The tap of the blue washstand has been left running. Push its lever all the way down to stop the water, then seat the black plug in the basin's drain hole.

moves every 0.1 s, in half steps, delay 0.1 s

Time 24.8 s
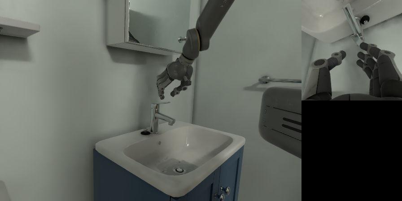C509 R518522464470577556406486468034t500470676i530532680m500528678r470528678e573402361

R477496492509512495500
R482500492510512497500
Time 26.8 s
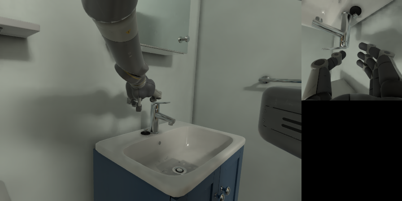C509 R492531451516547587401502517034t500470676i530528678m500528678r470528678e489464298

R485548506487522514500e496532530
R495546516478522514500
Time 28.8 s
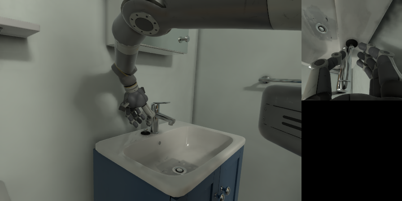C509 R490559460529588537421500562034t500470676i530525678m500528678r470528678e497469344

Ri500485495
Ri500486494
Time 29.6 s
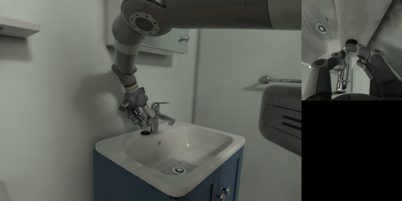C509 R490559460529588537421500562034t500470676i530491662m500528678r470528678e497469344

Ri500492493
Ri500495494
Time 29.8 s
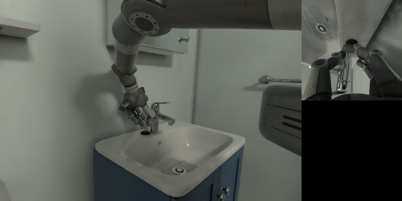C509 R491559460529588537421500562034t500470676i530485657m500528678r470528678e497469344

Ri500497495
R501508502i500498495
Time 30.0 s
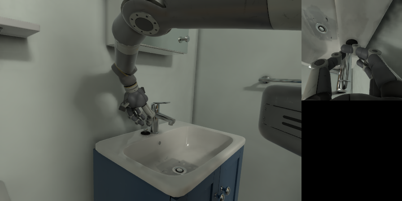C509 R491559460529588537421500562034t500470676i530482652m500528678r470528678e497469344

R504516503i500499495
R507526505i500499495
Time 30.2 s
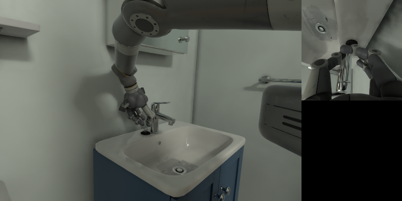C509 R491560461529588537422500562034t500470676i530481650m500528678r470528678e497469344

R508530507i500499495
R506528506i500499495e501524506
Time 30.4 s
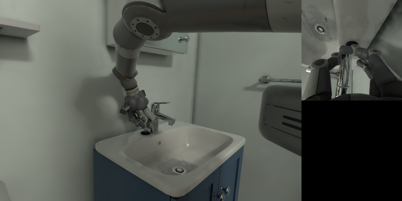C509 R492563461529588537422500562034t500470676i530480647m500528678r470528678e497470345

R505520504i500499495
R504514503
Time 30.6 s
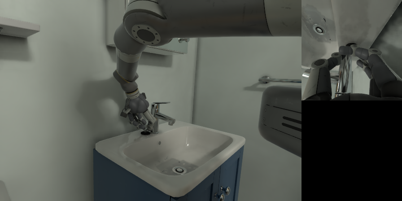C509 R492566462529588537421500562034t500470676i530479644m500528678r470528678e498473346

R504508503
hold
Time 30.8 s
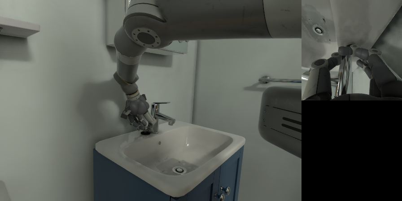C509 R492567462529588537421500562034t500470676i530479642m500528678r470528678e498474347

hold
hold
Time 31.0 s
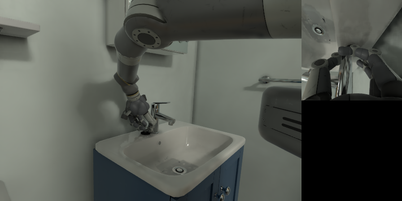C509 R493568462529588537421500562034t500470676i530479641m500528678r470528678e498475347

Rt500511500m500491500
hold
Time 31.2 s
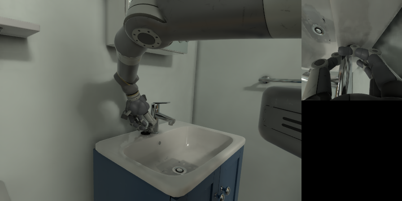C509 R493568462529588537421500562034t500470676i530479641m500528678r470528678e498475347

Rm500491500
Rm500494500
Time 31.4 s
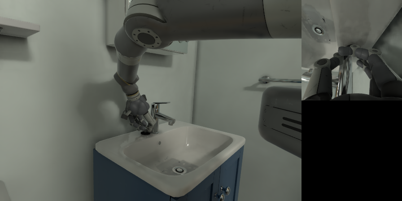C509 R493568462529588537421500562020t500478676i530479641m500521678r470528678e498474347

Rt500503500m500495500
Rt500505500m500492499
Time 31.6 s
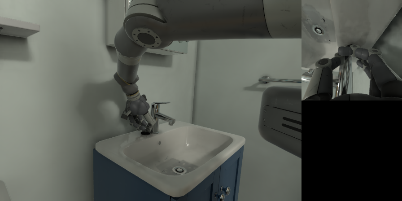C509 R493568462529588537421500562017t500479676i530479641m500520679r470528678e498474347

Rt500506499m500490497
Rt500508498m500488496
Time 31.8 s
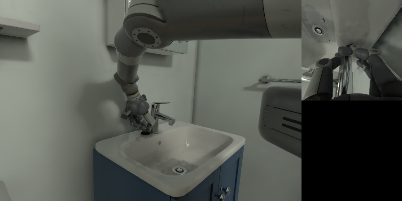C509 R492568462529588537421500562016t500480677i530479641m500519679r470528678e498474347

Rt500509497m500487495
Rt500509496
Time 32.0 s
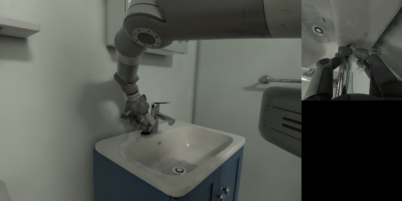C509 R492568462529588537421500562015t500480677i530479641m500519679r470528678e498474347

hold
hold
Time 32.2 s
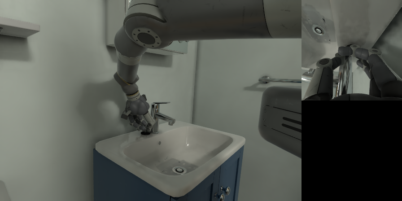C509 R493568462529588537421500562015t500481677i530479641m500519679r470528678e498474347

R499492498
R497482495
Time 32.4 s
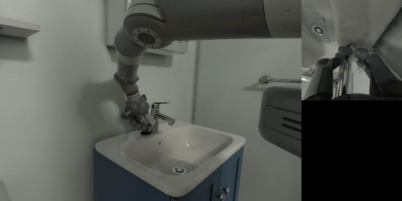C509 R493567462529588537421500562015t500481676i530479641m500519679r470528678e498474347

R497468483501496497500
R499462466502492495500
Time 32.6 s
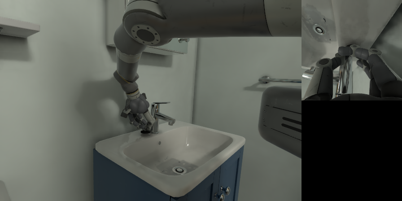C509 R492565461529588537421500562015t500481676i530479641m500519679r470528678e498473346

R503470443504484486500
R512482427507478480500
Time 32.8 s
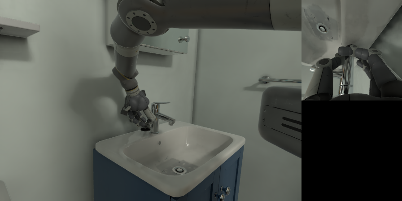C509 R492561457530587539419502558015t500481676i530479641m500519679r470528678e496469341

R518494419508478477500e471492390
R528504420506480478500e477504394
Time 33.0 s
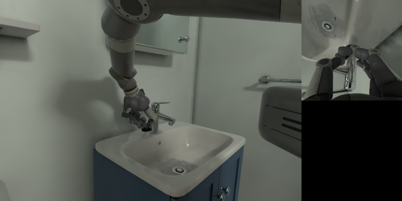C509 R494559448533583545414507550015t500481676i530479641m500519679r470528678e492466331

R545522433505486484500
R559540451
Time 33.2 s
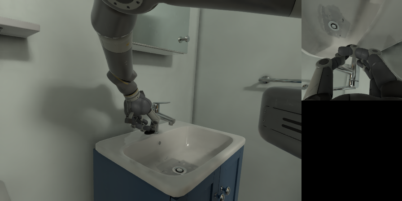C509 R498560440535580549411512544015t500481676i530479641m500519679r470528678e490466319

R568554473498504501500
R571560492496512509500
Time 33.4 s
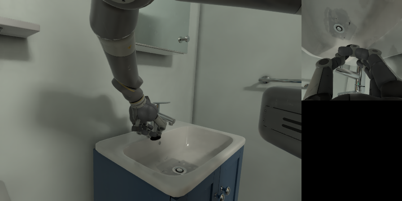C509 R505566435536579550411513544015t500481676i530479641m500519679r470528678e489466313

R572562501494516515500
R570562506494516515500e513490564
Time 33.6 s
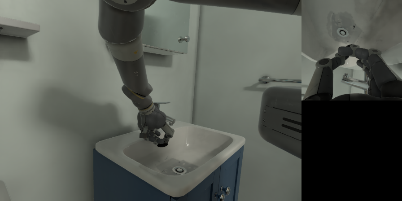C509 R513573435535581547413510548015t500481676i530479641m500519679r470528678e489465316

R564556508494514515500e516490565
R556550505495514512500
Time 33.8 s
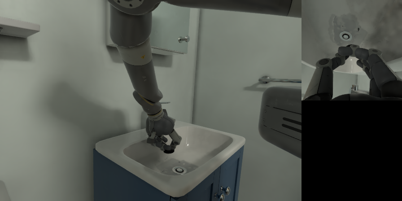C509 R520580435533584543415506553015t500481676i530479641m500519679r470528678e491464323

R547542506497512511500
R540534505496510509500
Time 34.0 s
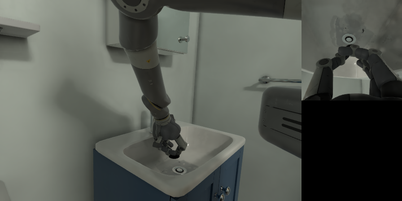C509 R526585436532586540418503557015t500481676i530479641m500519679r470528678e492464330

R530526504497508506500
R522520502498506505500
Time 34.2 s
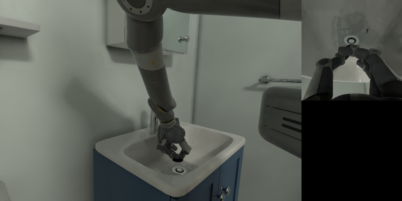C509 R530589436530587538420501560015t500481676i530479641m500519679r470528678e495463336

R512510500
R504502500
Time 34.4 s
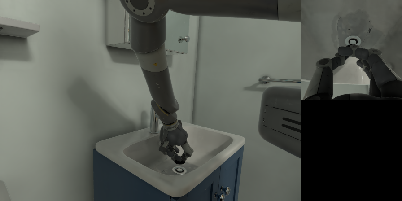C509 R532591437529588537421500562015t500481676i530479641m500519679r470528678e496463340

hold
hold
